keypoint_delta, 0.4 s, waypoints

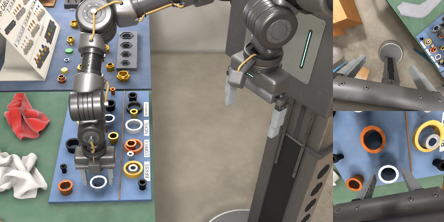R -183 973 827, -1 100 0, 100 1 6, 64. L 180 555 648, 0 100 0, -60 0 80, 110. Camera 1020, 1 65 76, 100 -2 0

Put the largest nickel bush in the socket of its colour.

R500501500526500501474499498 L500500500500499500501499500
